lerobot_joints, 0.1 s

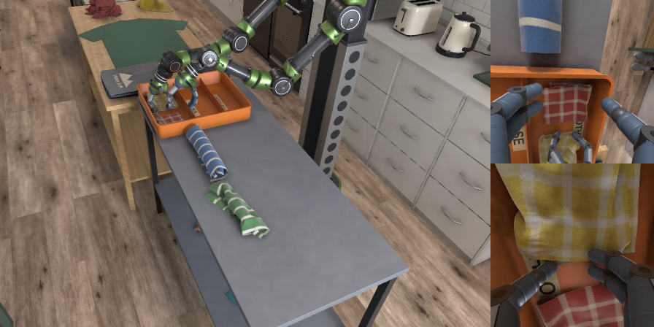R joints -10 47 44 -10 -55 -163, 777 -118 23, -5 1 -100, -100 8 5, 37, tips 0 -27 145, 12 27 147, -12 26 147. L joints -14 34 86 -12 -67 -167, 744 83 152, 24 -1 -97, 97 -1 24, 71, tips 0 45 146, 12 -44 147, -12 -44 147. Torso joints 608. Base. Camera 1170 1475 1083, -36 -66 -65, -90 44 5
{"right_j1.pos": -9.5, "right_j2.pos": 46.9, "right_j3.pos": 44.4, "right_j4.pos": -10.1, "right_j5.pos": -55.0, "right_j6.pos": -162.9, "right_grip.pos": 29, "right_thumb_x.pos": 0.0, "right_thumb_y.pos": -27.0, "right_thumb_z.pos": 145.2, "right_index_x.pos": 11.5, "right_index_y.pos": 27.3, "right_index_z.pos": 146.6, "right_middle_x.pos": -11.5, "right_middle_y.pos": 26.2, "right_middle_z.pos": 147.0, "left_j1.pos": -14.1, "left_j2.pos": 33.6, "left_j3.pos": 85.8, "left_j4.pos": -11.7, "left_j5.pos": -66.6, "left_j6.pos": -166.9, "left_grip.pos": 57, "left_thumb_x.pos": 0.0, "left_thumb_y.pos": 44.7, "left_thumb_z.pos": 145.8, "left_index_x.pos": 11.5, "left_index_y.pos": -43.8, "left_index_z.pos": 146.6, "left_middle_x.pos": -11.5, "left_middle_y.pos": -43.6, "left_middle_z.pos": 146.7, "t1.pos": 607.6, "forward.pos": 0.0, "left.pos": 0.0, "turn_left.pos": 0.0}

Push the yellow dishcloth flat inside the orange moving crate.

{"right_j1.pos": -9.5, "right_j2.pos": 46.3, "right_j3.pos": 45.0, "right_j4.pos": -9.8, "right_j5.pos": -55.2, "right_j6.pos": -163.4, "right_grip.pos": 39, "right_thumb_x.pos": 0.0, "right_thumb_y.pos": -36.0, "right_thumb_z.pos": 146.2, "right_index_x.pos": 11.5, "right_index_y.pos": 31.8, "right_index_z.pos": 146.6, "right_middle_x.pos": -11.5, "right_middle_y.pos": 29.4, "right_middle_z.pos": 147.0, "left_j1.pos": -14.1, "left_j2.pos": 33.7, "left_j3.pos": 85.6, "left_j4.pos": -11.7, "left_j5.pos": -66.5, "left_j6.pos": -166.9, "left_grip.pos": 57, "left_thumb_x.pos": 0.0, "left_thumb_y.pos": 45.0, "left_thumb_z.pos": 145.8, "left_index_x.pos": 11.5, "left_index_y.pos": -44.0, "left_index_z.pos": 146.6, "left_middle_x.pos": -11.5, "left_middle_y.pos": -44.0, "left_middle_z.pos": 146.7, "t1.pos": 607.4, "forward.pos": 0.0, "left.pos": 0.0, "turn_left.pos": 0.0}
